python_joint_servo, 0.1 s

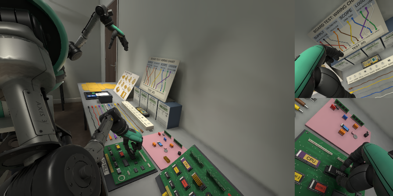R joints 9 51 -53 126 -1 -74 74, 346 -164 43, -1 -1 -100, 99 -13 -1, 4, tips 15 33 125, 15 60 126, 6 44 73, -10 40 65, -21 39 59. L joints 73 54 -28 114 67 -111 38, 450 264 498, 0 0 -100, -100 0 0, 96, tips 15 12 123, 21 -106 124, 4 -106 125, -13 -107 122, -28 -104 102. Torso joints 341. Base. Camera 79 -610 478, 56 77 -31, 82 -57 9
right.servo_j([0.164, 0.897, -0.926, 2.196, -0.015, -1.287, 1.289])
right.gripper.move(0.004)
right.move_thumb(0.015, 0.033, 0.125)
right.move_index(0.015, 0.060, 0.126)
right.move_middle(0.006, 0.044, 0.073)
right.move_ring(-0.010, 0.040, 0.065)
right.move_little(-0.021, 0.039, 0.059)
left.servo_j([1.277, 0.942, -0.485, 1.982, 1.161, -1.943, 0.667])
left.gripper.move(0.096)
left.move_thumb(0.015, 0.012, 0.123)
left.move_index(0.021, -0.106, 0.124)
left.move_middle(0.004, -0.106, 0.125)
left.move_ring(-0.013, -0.107, 0.122)
left.move_little(-0.028, -0.104, 0.102)
torso.move(0.341)
base.move(0.000, 0.000, 0.000)

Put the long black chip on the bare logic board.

right.servo_j([0.159, 0.889, -0.932, 2.176, -0.026, -1.270, 1.292])
right.gripper.move(0.000)
right.move_thumb(0.015, 0.035, 0.124)
right.move_index(0.015, 0.058, 0.125)
right.move_middle(0.006, 0.044, 0.074)
right.move_ring(-0.010, 0.041, 0.065)
right.move_little(-0.021, 0.039, 0.058)
left.servo_j([1.277, 0.942, -0.485, 1.983, 1.161, -1.943, 0.668])
